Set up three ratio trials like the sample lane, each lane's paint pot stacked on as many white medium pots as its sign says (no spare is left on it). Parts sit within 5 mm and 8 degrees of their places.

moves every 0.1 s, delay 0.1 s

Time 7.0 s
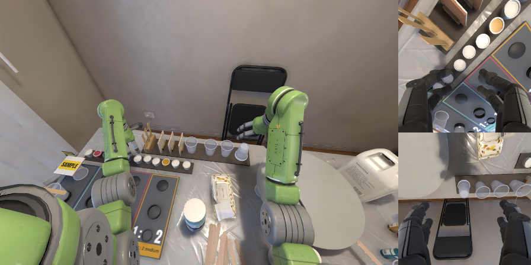C549 R560622352503594534401498514126t518426647i518574647m482574647r482426647e553608268 L415658361500600500555500416051t518534646i518467646m482467646r482533646e439611288

B521500500
B513500500
hold
hold
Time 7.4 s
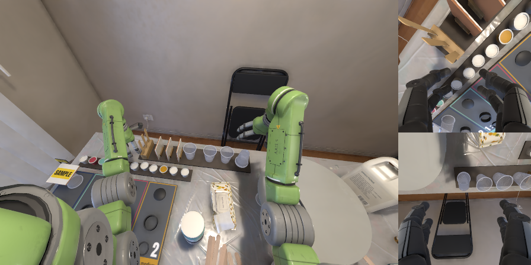C549 R560622352503594534401498514126t518426647i518574647m482574647r482426647e553608267 L415658360500600500555500416051t518534646i518467646m482467646r482533646e439611288

hold
hold
hold
hold
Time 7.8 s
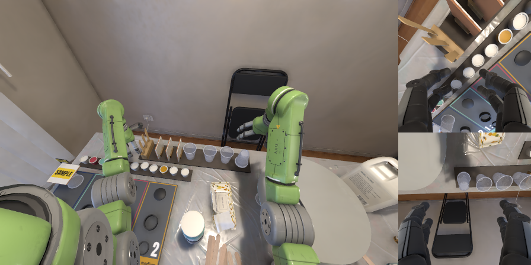C549 R561622353503594534401498514126t518426647i518574647m482574647r482426647e554609269 L415658362500600500555500416051t518534646i518467646m482467646r482533646e439611290

hold
hold
hold
L495503497500503500500
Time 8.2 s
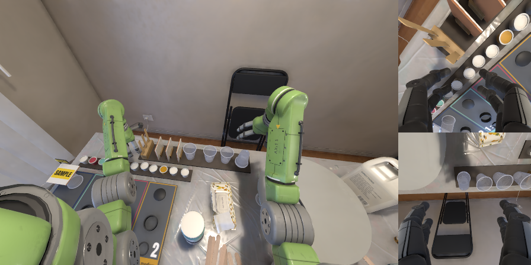C549 R561622352503594534401498514126t518426647i518574647m482574647r482426647e554609268 L415658361500600500555500416051t518534646i518467646m482467646r482533646e439611289

L490509496500506500500
L481517494500510500500
L475523493500514500500
L471526491500517500500
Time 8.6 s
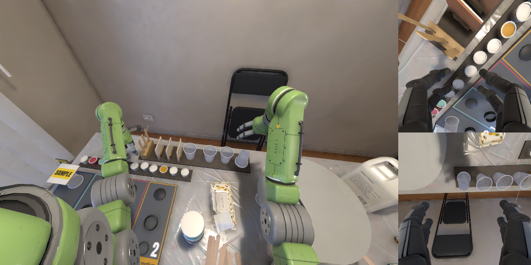C549 R560622352503594534401498514126t518426647i518574647m482574647r482426647e553609269 L409663360500600500546500411051t518534646i518467646m482467646r482533646e436615289

L471525491501518500500
L473526491501517500500
L475526492500516501500
L481521494500513501500
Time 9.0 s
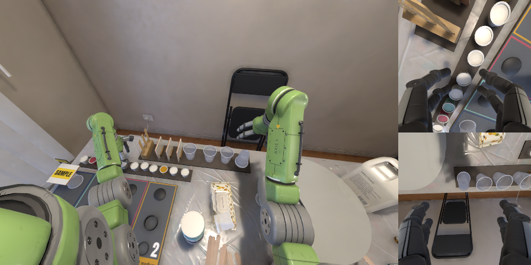C549 R561622352503594534401498514126t518426647i518574647m482574647r482426647e554609269 L399673357501600500525500403051t518534646i518467646m482467646r482533646e433619288

L488515496501509501500
L496508497
hold
L501499499500500500500
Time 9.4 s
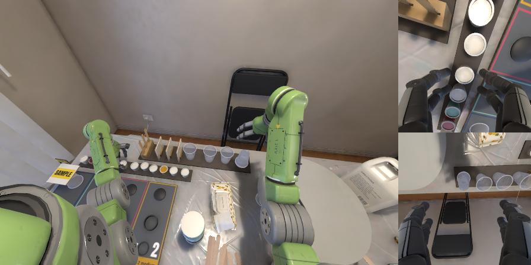C549 R561622352503594534401498514126t518426647i518574647m482574647r482426647e554609269 L393680356500600500512500401051t518534646i518467646m482467646r482533646e431622288

hold
hold
L501504499t500497500i500502500m500502500r500498500
L501511499t500492500i500508500m500508500r500492500
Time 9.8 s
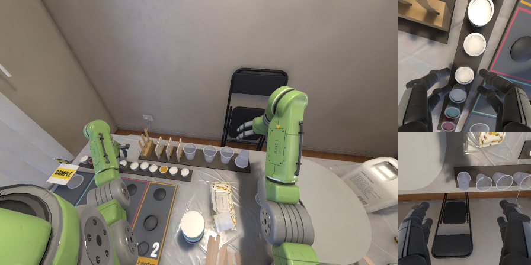C549 R561622352503594534401498514126t518426647i518574647m482574647r482426647e554609269 L393680356500600500512500401051t518534646i518467646m482467646r482533646e431622288

L501518499t500488500i500512500m500512500r500488500
L500521499t500488500i500512500m500512500r500488500
L501518498t500489500i500511500m500511500r500489500
L501512498t500497499i500504499m500504499r500496499
